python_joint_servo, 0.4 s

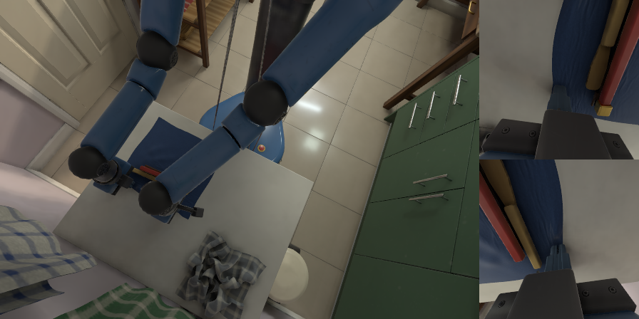R joints -2 31 59 0 -90 -88, 618 -193 793, 1 0 -100, 100 0 1, 2. L joints -23 44 37 0 -80 -67, 616 -16 793, 1 0 -100, -100 1 -1, 0. Torso joints 678. Base. Camera 605 140 1521, -30 -6 -95, -45 89 8
right.servo_j([-0.041, 0.544, 1.032, 0.003, -1.568, -1.530])
right.gripper.move(0.002)
left.servo_j([-0.409, 0.760, 0.645, -0.002, -1.401, -1.166])
left.gripper.move(0.000)
torso.move(0.678)
base.move(0.000, 0.000, 0.000)

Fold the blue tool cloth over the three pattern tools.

right.servo_j([-0.040, 0.545, 1.019, 0.002, -1.561, -1.531])
right.gripper.move(0.000)
left.servo_j([-0.406, 0.713, 0.757, 0.000, -1.472, -1.170])
left.gripper.move(0.032)
